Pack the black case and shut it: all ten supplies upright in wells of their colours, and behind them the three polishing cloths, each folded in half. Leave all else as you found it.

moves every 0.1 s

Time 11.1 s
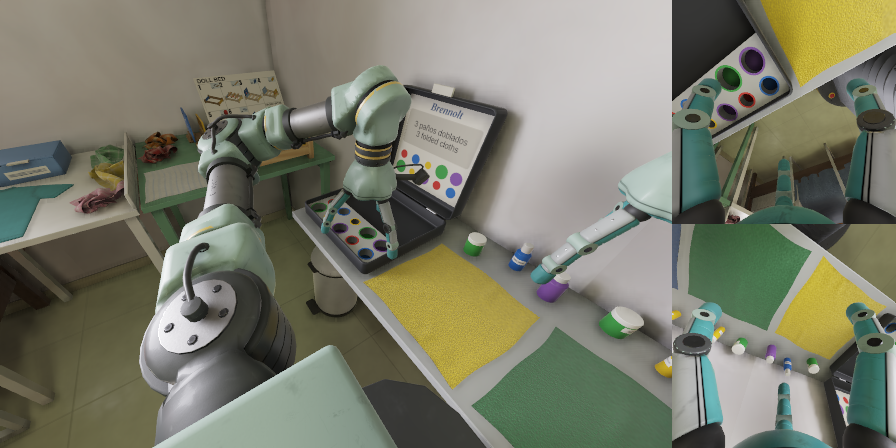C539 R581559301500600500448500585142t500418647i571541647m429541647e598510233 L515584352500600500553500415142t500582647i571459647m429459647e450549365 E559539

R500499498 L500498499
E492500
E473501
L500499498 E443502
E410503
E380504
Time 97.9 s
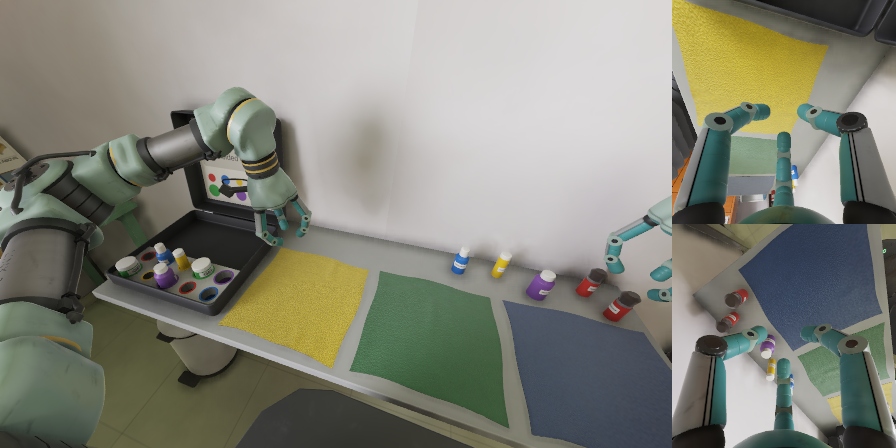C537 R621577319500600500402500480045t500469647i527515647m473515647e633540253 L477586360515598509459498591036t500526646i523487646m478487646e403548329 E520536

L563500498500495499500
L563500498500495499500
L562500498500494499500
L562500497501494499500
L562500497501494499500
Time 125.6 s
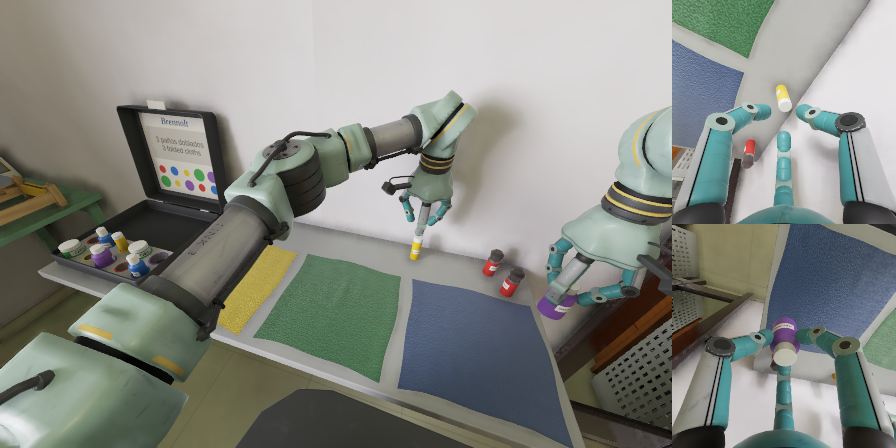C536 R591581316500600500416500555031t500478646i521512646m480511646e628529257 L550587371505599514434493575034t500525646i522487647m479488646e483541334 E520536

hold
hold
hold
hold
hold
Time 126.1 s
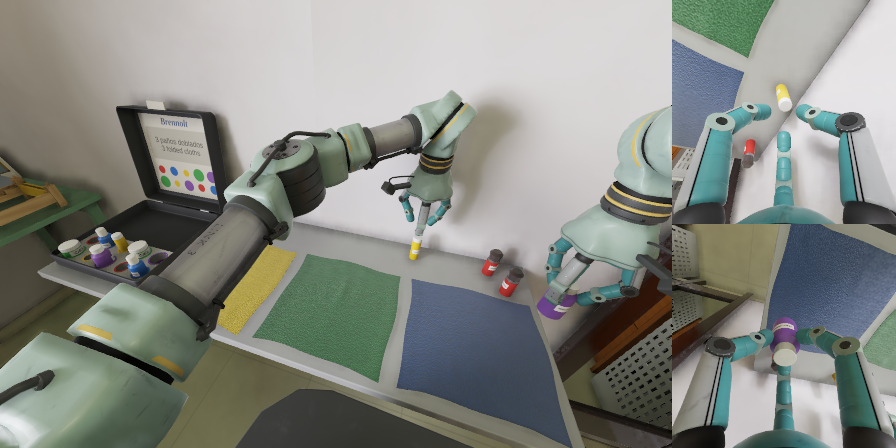C536 R593582317500600500416500554031t500478646i521512646m480511646e631531258 L551589372504599514433493574034t500525646i522487647m479488646e485542334 E520536

hold
L499500499
L498501500
L499505500
L499508501
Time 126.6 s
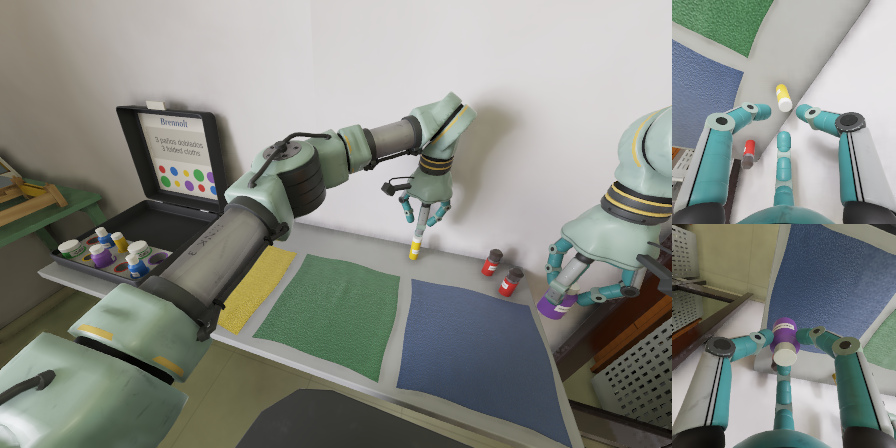C536 R593582317500600500416500554031t500478646i521512646m480511646e631531258 L551590372504599514433493574034t500525646i522487647m479488646e485543335 E520536

L500512501
L501514502
L501517502
L501518502
L501518503
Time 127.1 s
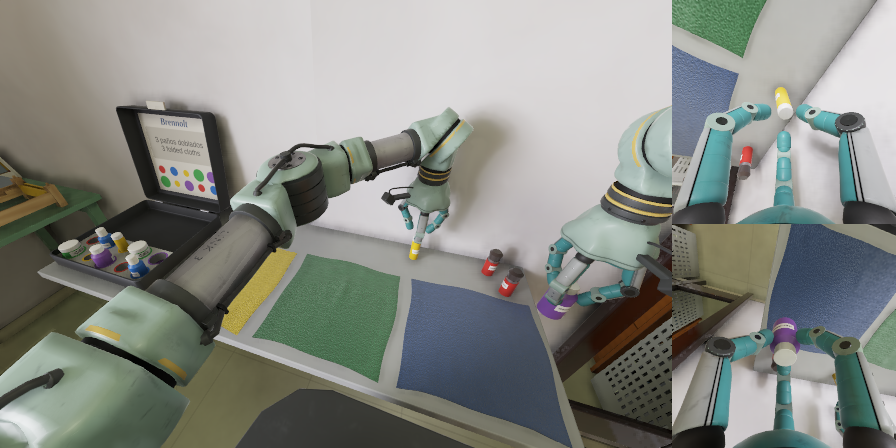C536 R593582317500600500416500554031t500478646i521512646m480511646e631531258 L552596373504599514433493574034t500525646i522487647m479488646e486546335 E520536

L501517503
L501516502
L501513501
L500509501
L500506500
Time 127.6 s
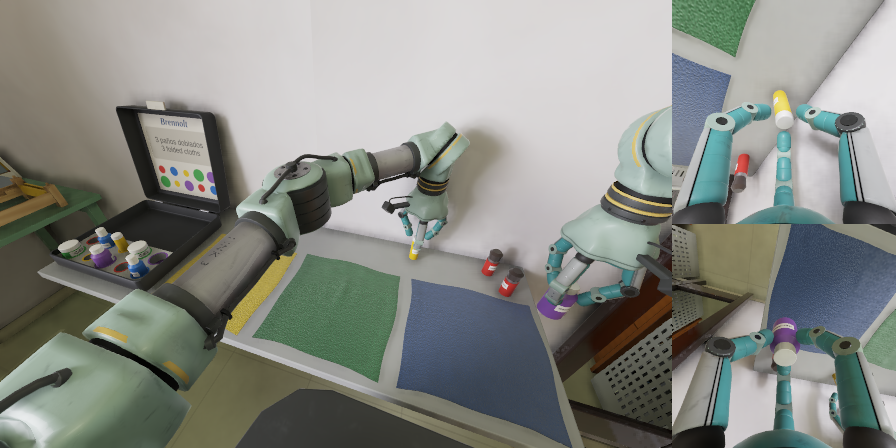C536 R593582317500600500416500554031t500478646i521512646m480511646e631531258 L553602375504599514433493574034t500525646i522487647m479488646e487550335 E520536

hold
hold
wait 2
Lt500496500i496503500m504502500
hold
Lt500496500i496503500
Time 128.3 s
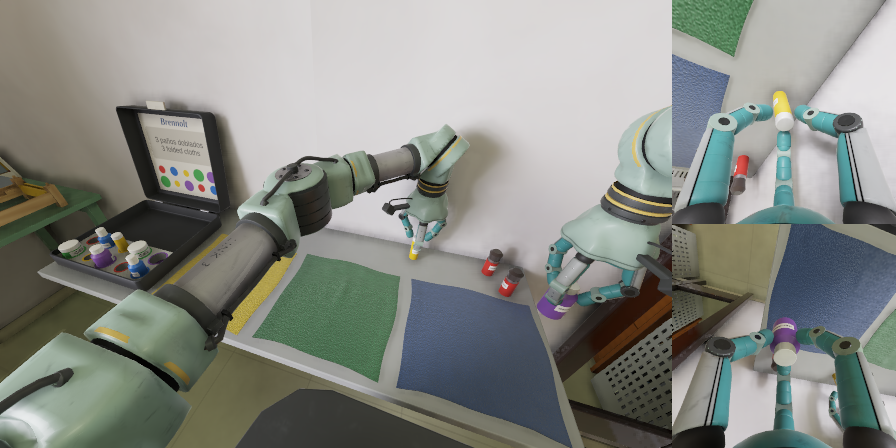C536 R593582317500600500416500554031t500478646i521512646m480511646e631531258 L553603375504599514433493574028t500522646i519489647m481489646e488551335 E520536

Lt500496500i496502500m504502500
Lt500496500i496502500m504502500
Lt500496500i495502500m504502500
Rt500508497i491493496m509496497 Lt500496500i495503500m504502500
Lt500499499i497502498m502502499
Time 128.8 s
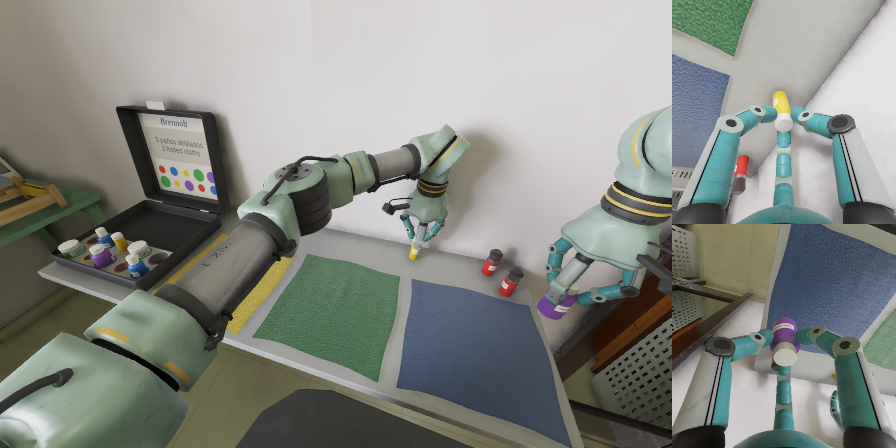C536 R593582317500600500416500554031t500478646i521512646m480511646e631531258 L553603375504599514433493574019t500517647i515491647m485491647e488551335 E520536

L498499499t500496497i494504496m506504496
Lt500492496i490506494m510506494
Li489506494m511505494
hold
hold
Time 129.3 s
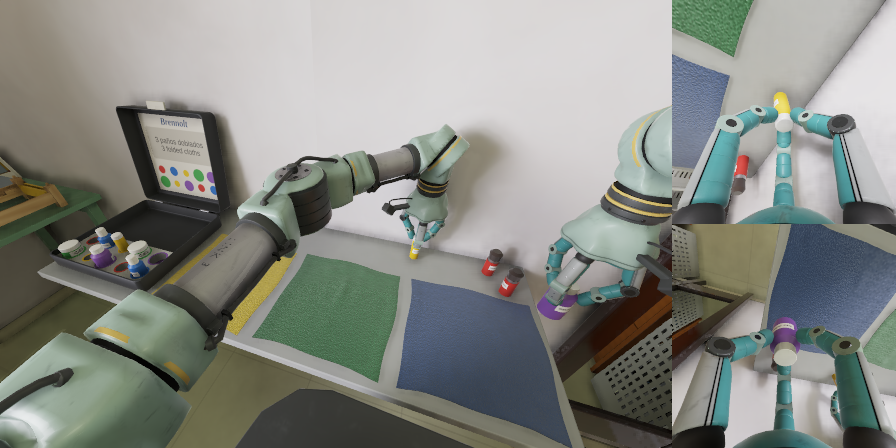C536 R593582317500600500416500554031t500478646i521512646m480512646e631531258 L553603375504599514433493574017t500516646i514492646m486492646e488551335 E520536

R496498499 L498495498m509506496
R493498500 L498490498
R488498500 L498480497
R483498501 L496470496
R476499501 L492459492
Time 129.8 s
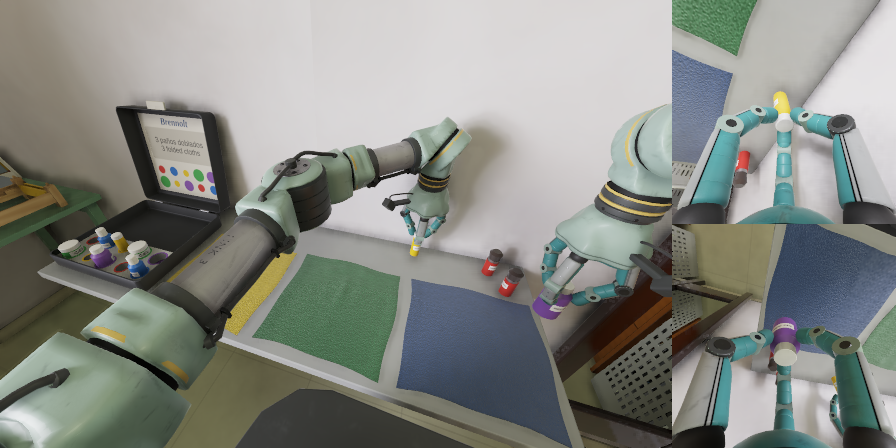C536 R591582317500600500416500554031t500478646i521512646m480512646e630530259 L553598374504599514433493574017t500517646i514492646m485492646e487548334 E520536

R469499501 L486453488
R462499502 L475457480499499500500
R458498502 L463467473
R455498503 L454479467
R453498503i490495496m508495496 L448488465
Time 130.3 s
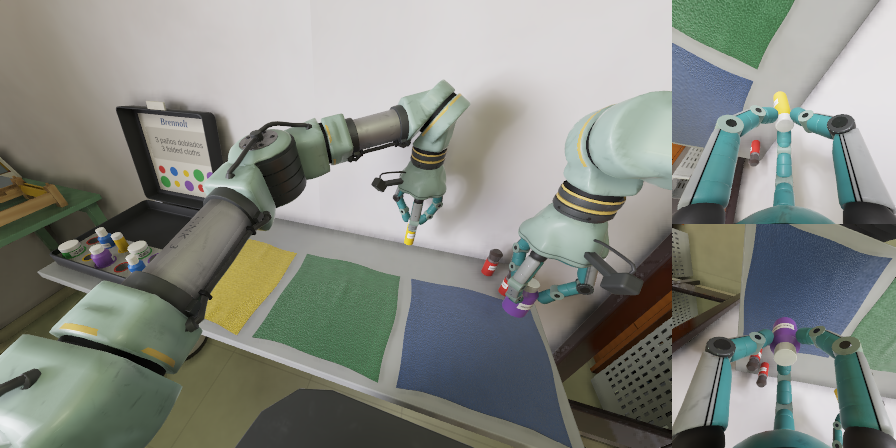C536 R577582318500600500416500554031t500478646i521512646m480512646e624527266 L544584367504599513433493574017t500517646i514492646m485492646e475539337 E520536

R453499503 L446493464
R453499502 L446495463e445505508
R453499502 L446495463499500501500e447506505
R453499502 L446496463
R454499502 L446496463498500501500
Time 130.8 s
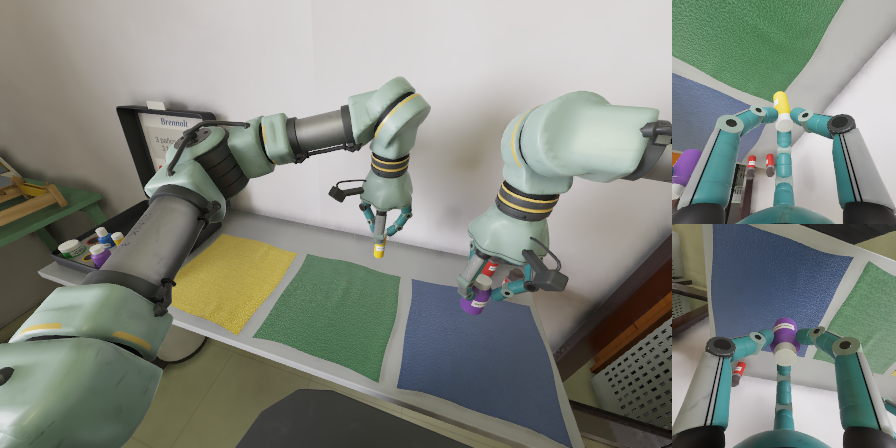C536 R557581319500600500416500555031t500478646i521512646m480512646e611522275 L521580353504599513433493574017t500517646i514492646m485492646e451538340 E520536

R454499503 L446496463
R454499503 L447496463
R454499503 L447496463
R454499502e465499523 L447495463
R455499502 L447495463499500501500i490506495m510505495
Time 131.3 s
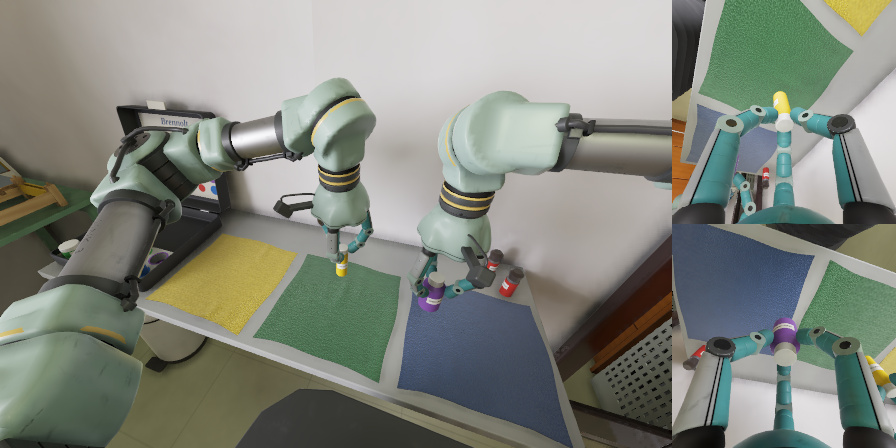C536 R539581321500600500416500555031t500478646i521512646m480512646e598519284 L501579339504599512433494574017t500517646i514492646m485492646e431539338 E520536

R458499502 L448495463
R462499501 L451496464
R468499501 L456496468
R474499500 L463496473
R482499500 L473497480499500501500
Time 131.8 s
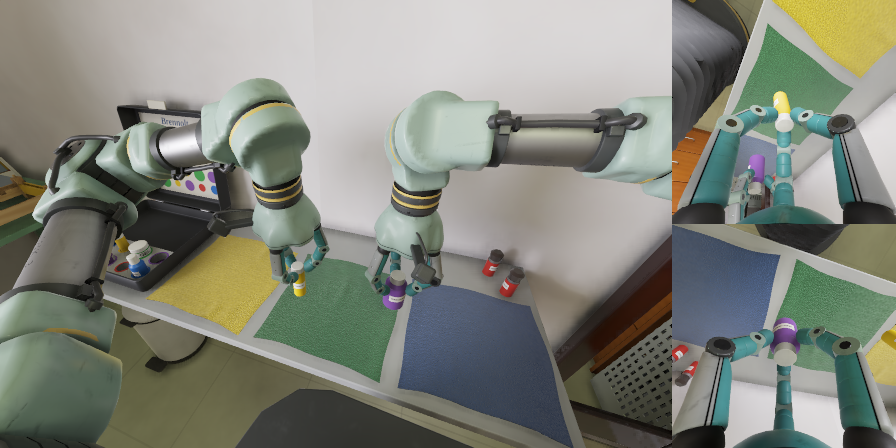C536 R525581322500600500416500555031t500478646i521512646m480512646e587518290 L482578326504599512433494574017t500517646i514492646m486492646e415540333 E520536

R488499500 L482498485
Ri491493496 L490498491
hold
hold
hold
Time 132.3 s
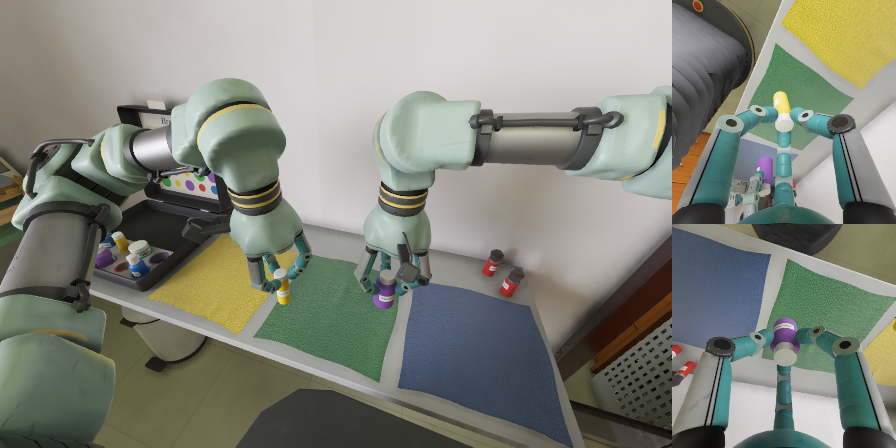C536 R521581322500600500416500555031t500478646i521512646m480512646e584518291 L477578323503599511433494574017t500517646i514492646m486492646e411540331 E520536

R500498498
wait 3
R502499498 L502499499
L503499499
R503499498
hold
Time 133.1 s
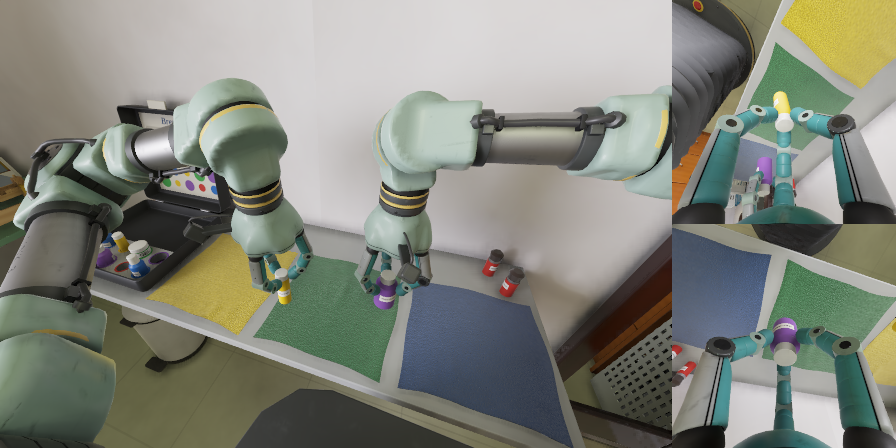C536 R522581322500600500416500555031t500478646i521512646m480512646e584518291 L478578323503599511433494574017t500517646i514492646m486492646e412540332 E520536

L501498498
hold
hold
B500501500
B500506500
B500512500
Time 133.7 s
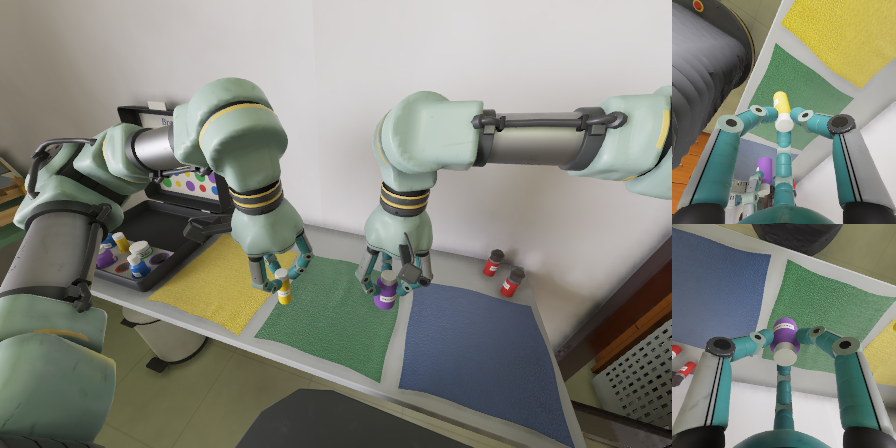C536 R521581322500600500416500555031t500478646i521512646m480512646e584518291 L477577323503599511433494574017t500517646i514492646m486492646e411540332 E520536

B500520500
B499527499
B499535499
B499541499
B499547500
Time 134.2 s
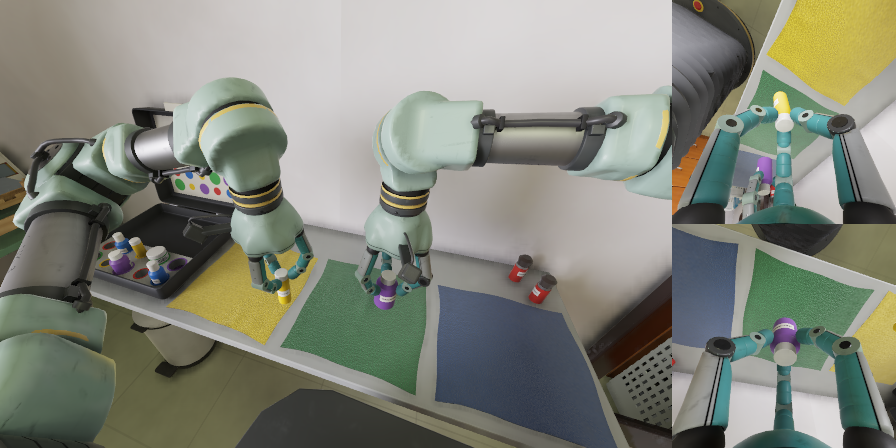C536 R519581323500600500417500555031t500478646i521512646m480512646e583518290 L475578324503599511434494575017t500517646i514492646m486492646e411540333 E520536

B499552499
B499557499
B499561499
B499565499
B499568499
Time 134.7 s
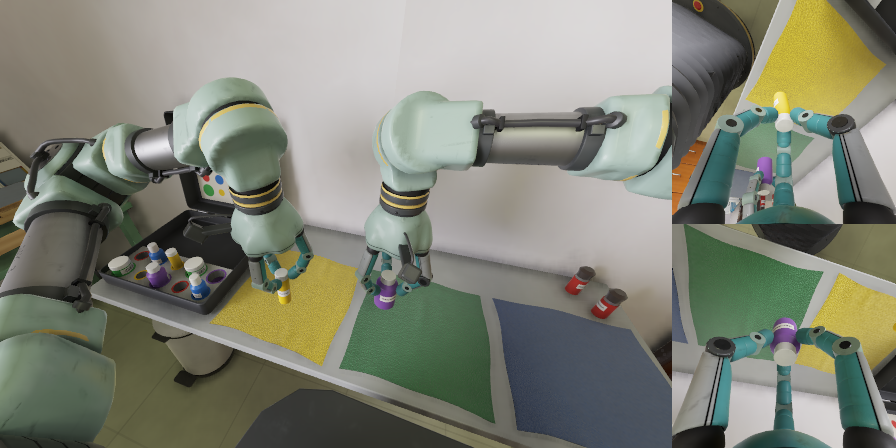C537 R518582322500600500417500555031t500478646i521512646m480512646e584518289 L474578323503599511434494575017t500517646i514492646m486492646e411541331 E520536

L500499499 B499570499
B499571499
B499571499
B498571499
B498570499
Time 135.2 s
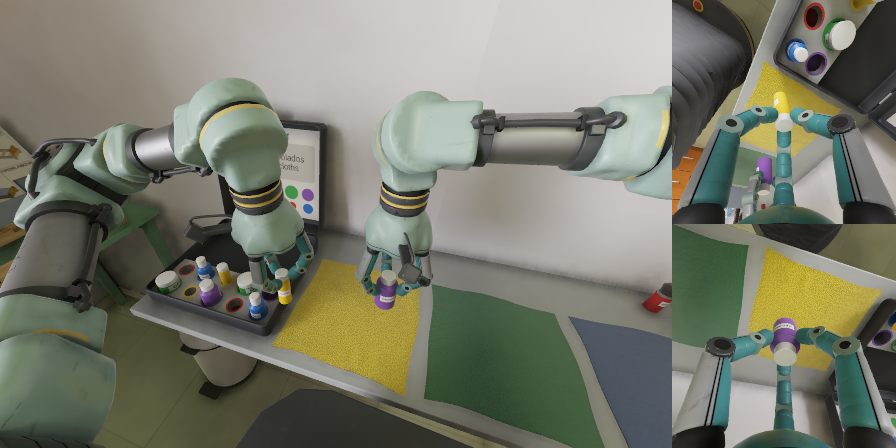C537 R518582322500600500416500554031t500478646i521512646m480512646e584518290 L474578323503599511433494574017t500517646i514492646m486492646e411540330 E520536

B499569498
B499566499
B499563499
B499559499
B499555499
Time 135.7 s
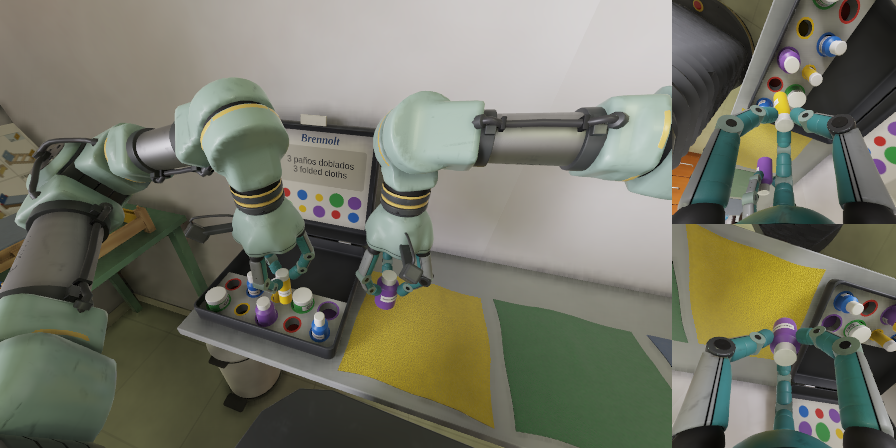C537 R519582322500600500416500555031t500478646i521512646m480512646e585518289 L475578323503599511433494574017t500517646i514492646m486492646e412540331 E520536

B499549499
B499543499
B500537499
B500531500
B500524500
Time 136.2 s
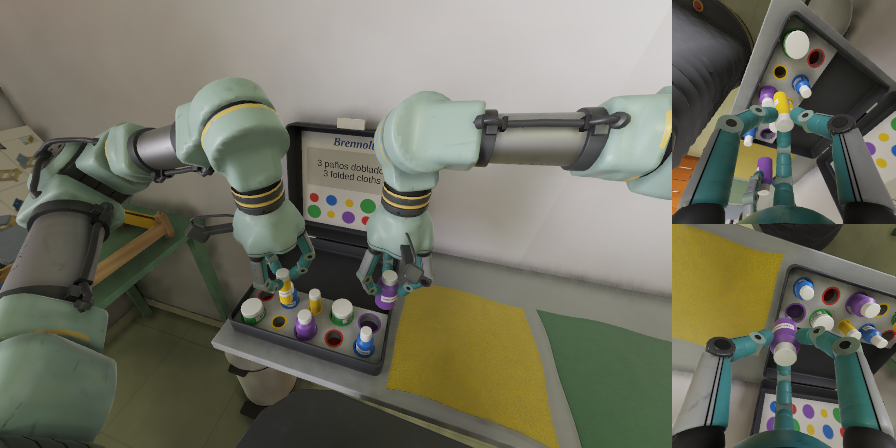C537 R522583319500600500416500554031t500478646i521512646m480512646e587520288 L478579320503599511433494574017t500517646i514492646m486492646e414542329 E520536

B499516500
Ri490495496m508495497 B499509500
hold
hold
hold
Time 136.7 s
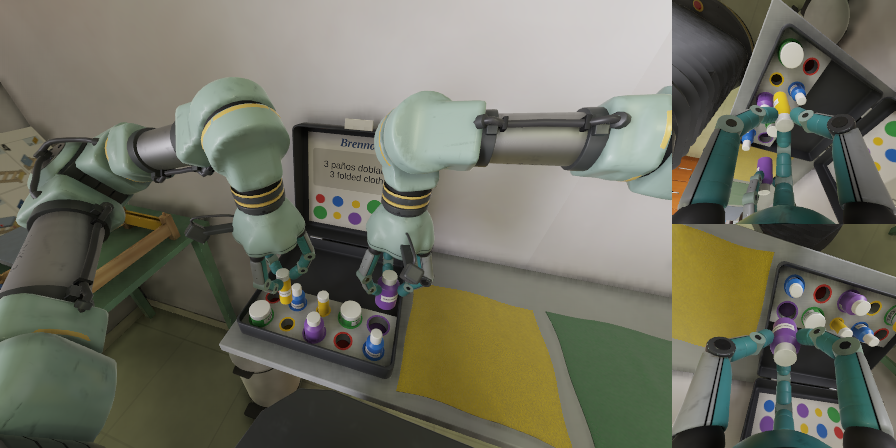C536 R521582321500600500416500555031t500478646i521512646m479511646e584518290 L478578322503599511433494574017t500517646i514492646m486492646e412540332 E520536

hold
hold
hold
hold
hold
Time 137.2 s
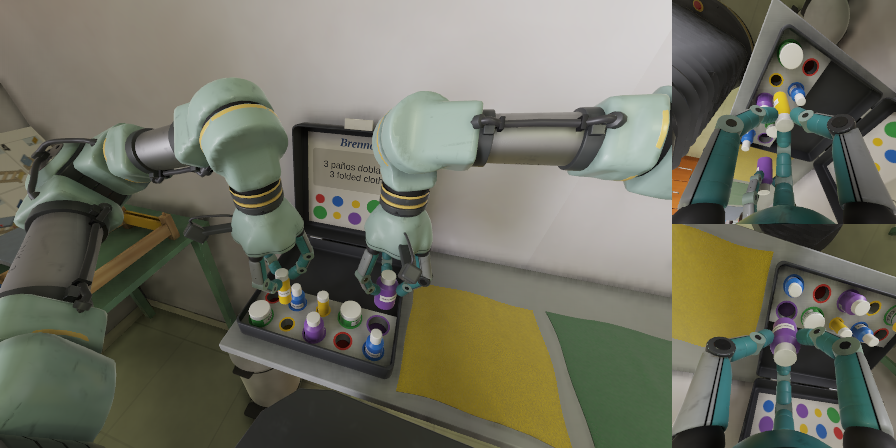C536 R521582321500600500416500555031t500478646i521512646m479511646e584518290 L477578322503599511433494574017t500517646i514492646m486492646e411541331 E520536

R501501498 L501501498
R500504498 L499504498
R498510497500499500500i491493496m509496497 L498509496500499500500
R498515497 L497515496
R498522497 L498521495
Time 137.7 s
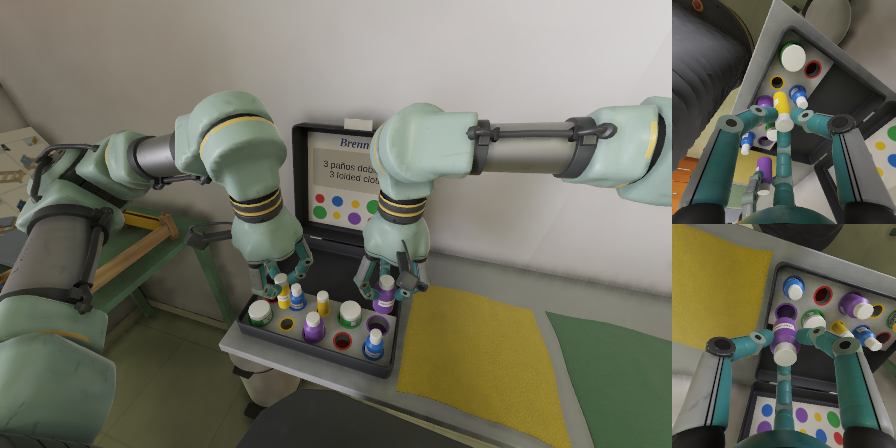C536 R520585321500600500416500554031t500478646i521512646m480512646e584520291 L476581322503599511433494574017t500517646i514492646m486492646e410542331 E520536

R499526497500499500500 L498526496
R500527498 L499526497
R500524498 L500524498
R500518498 L500518498t500492496m509506495
R500512498 L501512498
